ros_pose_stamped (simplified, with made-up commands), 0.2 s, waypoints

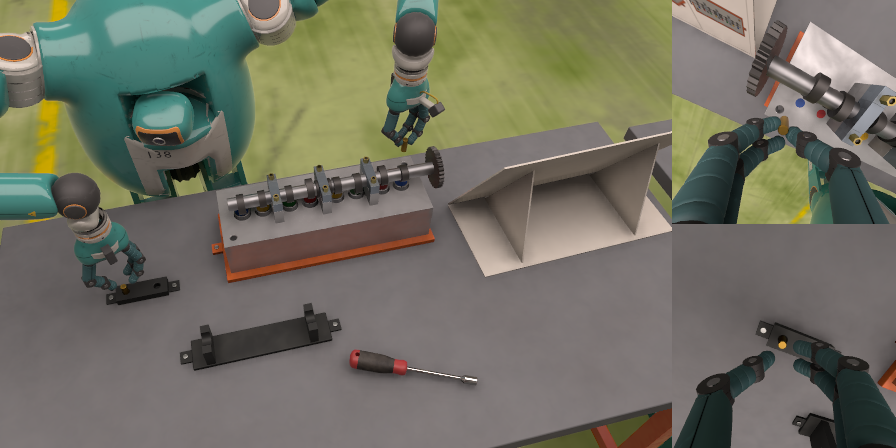R 343 -184 66, 0 0 -100, -27 96 0, 19, tips 0 -19 145, 12 18 146, -12 18 147. L 312 413 174, 0 -1 -100, 26 -96 1, 2, tips 0 10 145, 12 -11 147, -12 -6 145. Base. Camera 1065 -41 991, -58 23 -78, 39 92 -1
right_pose: {position: {x: 0.3428, y: -0.1844, z: 0.0664}, orientation: {x: 0.135, y: -0.991, z: -0.001, w: 0.002}}
right_gripper: {position: 0.0194}
right_thumb: {thumb_x: 0.0000, thumb_y: -0.0187, thumb_z: 0.1455}
right_index: {index_x: 0.0115, index_y: 0.0179, index_z: 0.1465}
right_middle: {middle_x: -0.0115, middle_y: 0.0178, middle_z: 0.1468}
left_pose: {position: {x: 0.3115, y: 0.4127, z: 0.1742}, orientation: {x: 0.991, y: 0.133, z: -0.001, w: 0.003}}
left_gripper: {position: 0.0018}
left_thumb: {thumb_x: 0.0000, thumb_y: 0.0104, thumb_z: 0.1455}
left_index: {index_x: 0.0115, index_y: -0.0115, index_z: 0.1470}
left_middle: {middle_x: -0.0115, middle_y: -0.0057, middle_z: 0.1451}
base: {forward: 0.0000, left: 0.0000, turn_left: 0.000}

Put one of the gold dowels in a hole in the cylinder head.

right_pose: {position: {x: 0.3423, y: -0.1843, z: 0.0665}, orientation: {x: 0.139, y: -0.990, z: 0.000, w: 0.002}}
right_gripper: {position: 0.0200}
right_thumb: {thumb_x: 0.0000, thumb_y: -0.0190, thumb_z: 0.1453}
right_index: {index_x: 0.0115, index_y: 0.0185, index_z: 0.1464}
right_middle: {middle_x: -0.0115, middle_y: 0.0177, middle_z: 0.1466}
left_pose: {position: {x: 0.3087, y: 0.4193, z: 0.1461}, orientation: {x: 0.990, y: 0.139, z: 0.001, w: 0.000}}
left_gripper: {position: 0.0000}
left_thumb: {thumb_x: 0.0000, thumb_y: 0.0070, thumb_z: 0.1442}
left_index: {index_x: 0.0115, index_y: -0.0056, index_z: 0.1445}
left_middle: {middle_x: -0.0115, middle_y: -0.0055, middle_z: 0.1468}
base: {forward: 0.0000, left: 0.0003, turn_left: 0.000}
